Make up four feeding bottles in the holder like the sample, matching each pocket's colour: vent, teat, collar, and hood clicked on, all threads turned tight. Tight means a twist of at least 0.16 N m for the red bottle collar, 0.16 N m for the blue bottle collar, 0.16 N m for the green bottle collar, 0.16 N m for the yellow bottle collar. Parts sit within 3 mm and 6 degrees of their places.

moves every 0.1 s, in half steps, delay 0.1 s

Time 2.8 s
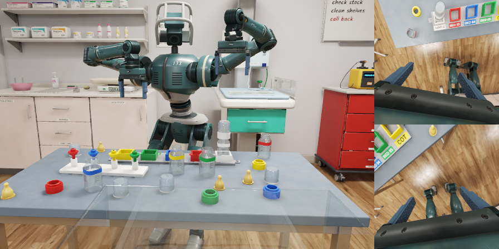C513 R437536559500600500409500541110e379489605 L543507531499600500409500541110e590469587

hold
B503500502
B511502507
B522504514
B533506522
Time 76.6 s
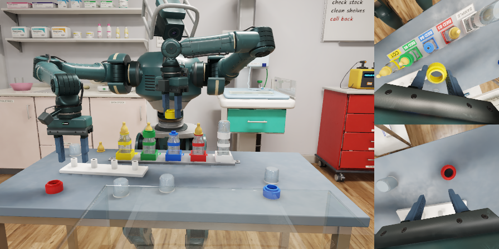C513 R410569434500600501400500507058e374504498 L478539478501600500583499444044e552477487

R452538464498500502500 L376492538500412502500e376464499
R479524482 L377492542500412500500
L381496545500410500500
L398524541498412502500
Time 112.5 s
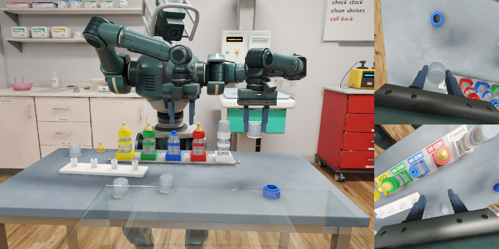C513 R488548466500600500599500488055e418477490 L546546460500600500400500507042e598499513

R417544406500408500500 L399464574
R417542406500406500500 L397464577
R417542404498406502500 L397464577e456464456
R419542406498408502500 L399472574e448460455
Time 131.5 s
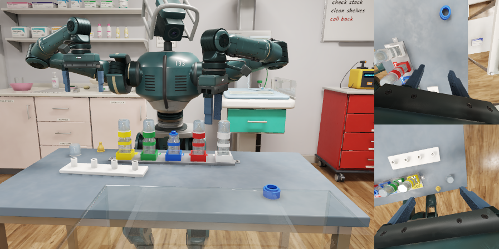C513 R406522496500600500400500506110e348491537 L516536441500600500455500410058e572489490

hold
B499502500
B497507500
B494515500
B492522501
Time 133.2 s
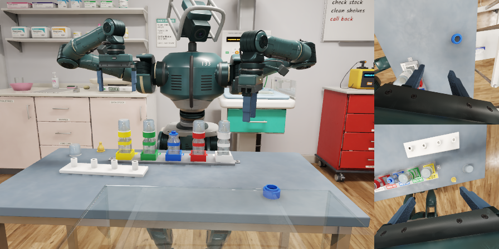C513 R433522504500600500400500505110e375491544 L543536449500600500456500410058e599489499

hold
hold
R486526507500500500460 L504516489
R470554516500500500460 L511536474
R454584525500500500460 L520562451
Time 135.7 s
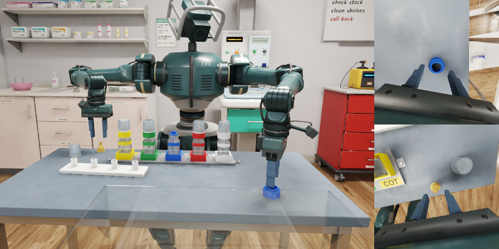C513 R409570517500600500400500505039e369512580 L556574423500600500456500410058e586510490

R505554497 L502540498
R502552498 L500538500
R500538500 L500528502
R500520500500500500482 L500516500500500500479
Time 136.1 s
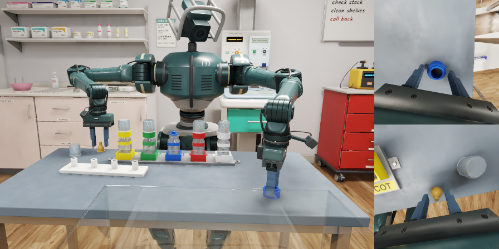C513 R410582517500600500400500505039e369512577 L556582423500600500456500410058e585514490

R500508500
hold
hold
hold
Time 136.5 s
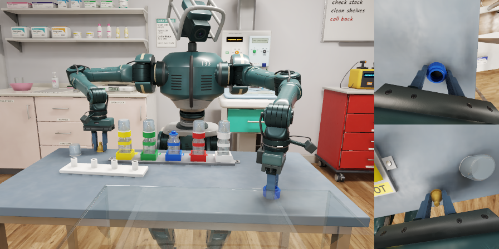C513 R410583517500600500400500506025e369512577 L556583423500600500456500410044e585514490

hold
R502496500500500500495 L498496502500494500490
R509480498 L490482510500464498500
R520460492 L477462522500434498500
R544432482 L457436542498418500500
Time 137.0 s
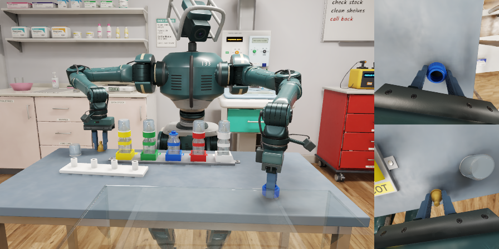C513 R412580517500600500400500506025e369511576 L554580424500600500473501404044e587512491

R568414475 L439418559498414500500e525444509
R588410469 L431412568500414500500e513440507
R597418466 L429414567502414500500e503444507
R599424463500500498500 L432420564502414500500
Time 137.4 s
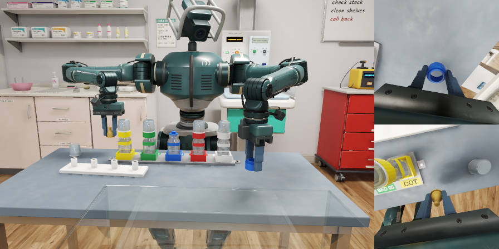C513 R427562511499600500400499505025e370504554 L541563437500600499536499407044e591500493

R604426462e545436377 L439428559500418500500
R606430462e561432382 L454454546500432500500
R608434461e573434390 L469480531502450500500
R615450458e587444395 L483496513502474500500
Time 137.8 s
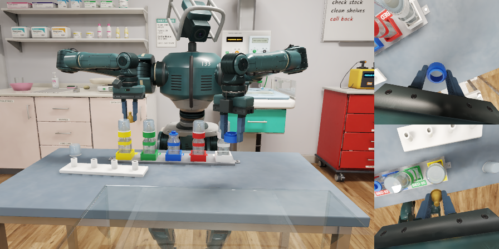C513 R450546503500600500400500506025e383490528 L529550448500600500580500439044e589493493

R619470457e597454403 L495500503500492500500
R625482456
R619494457
R586530466
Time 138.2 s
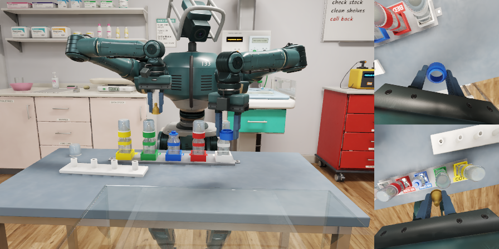C513 R476540494499600501400499506025e406482508 L528550449500600500584500445044e589492493

R551562480
R520562490
R505544497e504514493
R500522500
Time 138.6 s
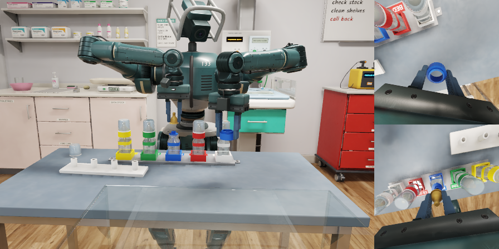C513 R486550490500600500400500506025e413487503 L528550449500600500584500445044e589492493

hold
hold
hold
hold
R498504500
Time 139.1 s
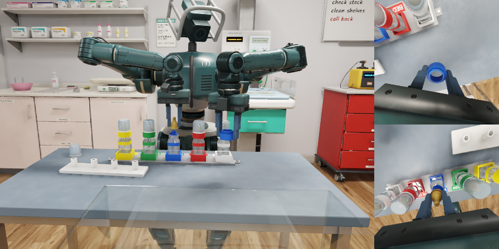C513 R486552490500600500400500506025e413487503 L528550449500600500584500445044e589492493

R496508499
R496514499
R498518500
R500518500
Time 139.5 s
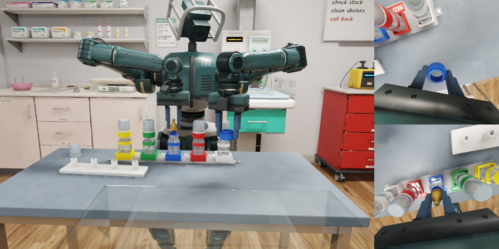C513 R485555490500600500400500506025e412488502 L528550449500600500584500445044e589492493

R500516500
R500510500
R500504500500500500514
R500502500
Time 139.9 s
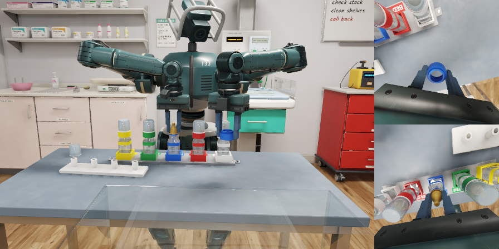C513 R485557490500600500400500506031e413490502 L528550449500600500584500445044e589492493

hold
hold
R500496500
R500474500
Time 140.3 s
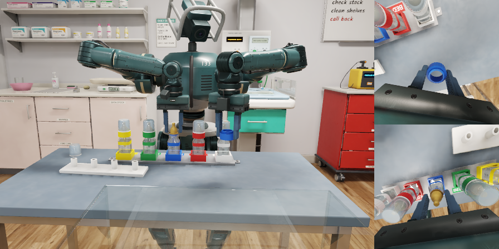C513 R485557490500600500400500506039e413490502 L528550449500600500584500445044e589492493

R498446500
R487416502
R468402506500502500517 L495500503500496500500
R426436514500504500500e434476552 L478492520500476500500
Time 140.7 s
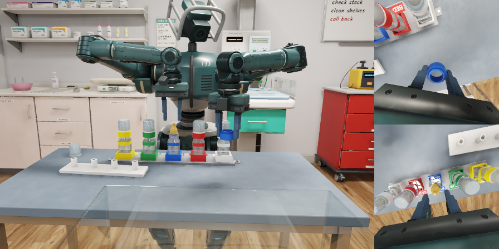C513 R482541490500600500400500506044e409483506 L528550449500600500584500446044e588492493

R388484518500504500500e402506570 L455484542500454500500
R369510521500504500500e394530583 L430474565498444500500
R367514522500504500500e399538594 L414470583500440500500
R369514522500504500500e410542604 L408468590500440500500
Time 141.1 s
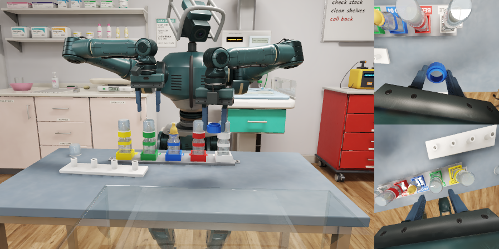C513 R456540494501600500400501509056e387487524 L514545462500600500598500483044e583487493

R369516522502504502500e423544609 L408468590500442500500
R369518521502504502500 L409468588502442500500
R369522521500504502500 L412474584502440500500
R373536521500504502500 L424508572500440500500
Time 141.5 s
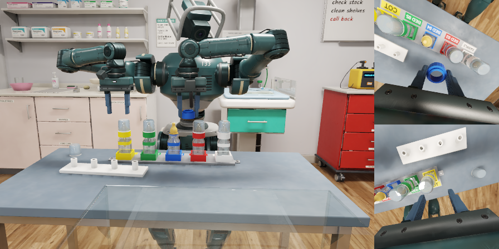C513 R428544499501600500401501512056e372499549 L494539481500600500597500526044e568478493

R378552520500504502500 L444544556500442500500
R384562517502504502500 L472556529502454500500
R386568518502506502500 L490550508500466500500
R394572517 L500530500500480500500
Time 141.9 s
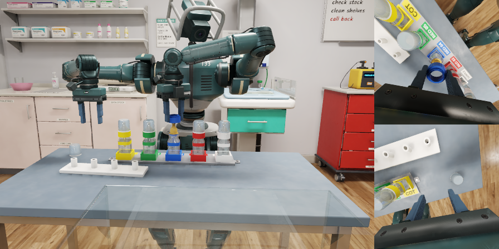C513 R403556503501600500401501516056e368509569 L486549489500600500582500558044e559479492

R411570515500504502500
R445558509
R475542503500502502500
R492524500 L500500500
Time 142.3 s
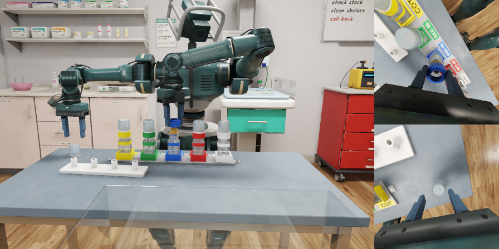C513 R389569505500600500402500518056e369511577 L486550489500600500580500560044e559480492

hold
hold
hold
L498508502
L496518501
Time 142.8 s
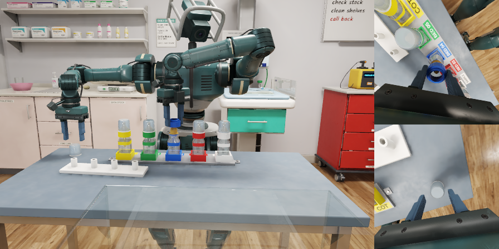C513 R389570505500600500402500518056e369511577 L486551489500600500580500560044e559480492

L498526502
L500530500
L502526500
L500516500
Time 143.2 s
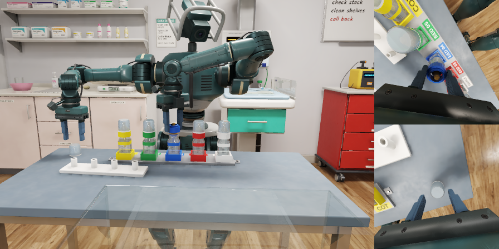C513 R389570505500600500402500518056e369511577 L485557489500600500580499560044e558483491

L500506500
L500502500
hold
hold
R499518504 L500508500500454500500e495486505
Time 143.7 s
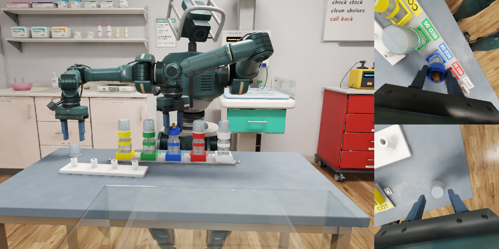C513 R389570505500600500402500518056e369511577 L485557489500600500580500560044e558483491

R497536505 L500514500500422500500
R497546504 L500508500500484500500
R500544502 L502506502500568500500
R500532500 L500506500502606500500
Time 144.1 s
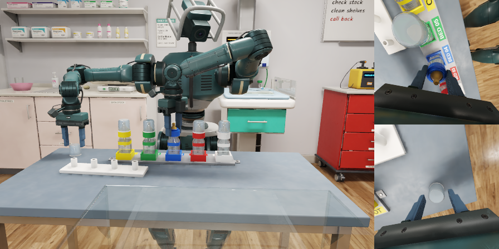C513 R389578506500600500402500518056e369511577 L485559489500600500575501566044e557482491

R500518500500500500481 L500504500502614500500
R500508498 L500504500500616500500
L498506500500616500500
L498504500502616500500
